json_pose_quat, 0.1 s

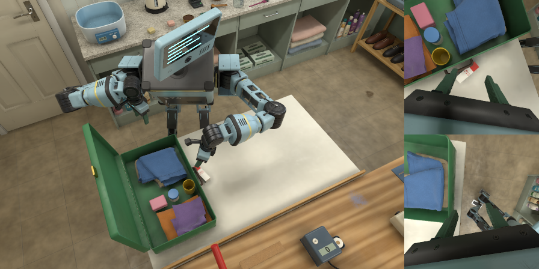R 305 -177 204, 1 0 -100, -69 -73 0, 64. L 498 107 149, -6 -30 -95, -98 17 0, 64. Base. Camera 1145 171 1240, -58 -4 -81, -3 100 -3
{"right": {"position": [0.305, -0.177, 0.204], "rotation": [0.002, -0.930, 0.369, -0.002], "gripper": 0.064}, "left": {"position": [0.498, 0.107, 0.149], "rotation": [0.120, 0.635, -0.757, 0.100], "gripper": 0.064}, "base": [0.000, 0.000, 0.000]}

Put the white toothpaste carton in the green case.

{"right": {"position": [0.306, -0.177, 0.204]}, "left": {"position": [0.496, 0.112, 0.146], "rotation": [0.113, 0.684, -0.712, 0.108], "gripper": 0.090}}
